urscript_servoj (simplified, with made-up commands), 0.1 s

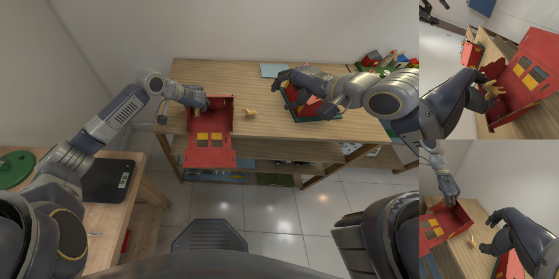R joints 83 79 -77 121 79 -49 8, 470 -216 1159, 33 18 -93, 80 46 38, 48, tips 15 15 125, 24 78 126, 6 78 125, -10 40 66, -21 39 60. L joints 34 57 -70 85 71 -61 -64, 566 49 1008, 47 -2 -88, 5 100 0, 18, tips 15 -29 124, 24 -62 125, 6 -62 126, -10 -43 56, -22 -42 51. Torso joints 663. Base. Head 0 58. Camera 102 -1 1509, 53 0 -85, 0 -100 0
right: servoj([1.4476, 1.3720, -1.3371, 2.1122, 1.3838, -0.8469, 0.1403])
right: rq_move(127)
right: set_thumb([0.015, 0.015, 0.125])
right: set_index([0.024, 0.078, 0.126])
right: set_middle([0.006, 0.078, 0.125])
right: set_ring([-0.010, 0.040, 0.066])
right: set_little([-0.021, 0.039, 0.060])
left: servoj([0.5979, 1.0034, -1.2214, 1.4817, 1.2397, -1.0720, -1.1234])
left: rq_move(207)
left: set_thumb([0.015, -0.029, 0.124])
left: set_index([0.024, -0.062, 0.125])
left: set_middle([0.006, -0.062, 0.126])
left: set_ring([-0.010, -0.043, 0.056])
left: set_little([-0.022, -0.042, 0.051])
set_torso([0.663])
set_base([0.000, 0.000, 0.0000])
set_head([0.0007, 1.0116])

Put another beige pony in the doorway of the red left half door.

right: servoj([1.4467, 1.3730, -1.3355, 2.1110, 1.3860, -0.8476, 0.1400])
right: rq_move(129)
right: set_index([0.024, 0.078, 0.125])
left: servoj([0.5657, 0.9327, -1.2518, 1.3911, 1.2353, -0.9997, -1.2358])
left: rq_move(246)
left: set_thumb([0.016, -0.040, 0.121])
left: set_index([0.023, -0.056, 0.124])
left: set_middle([0.006, -0.057, 0.123])
left: set_ring([-0.010, -0.042, 0.056])
left: set_little([-0.022, -0.042, 0.050])
set_base([0.000, 0.000, -0.0001])
set_head([0.0023, 1.0112])
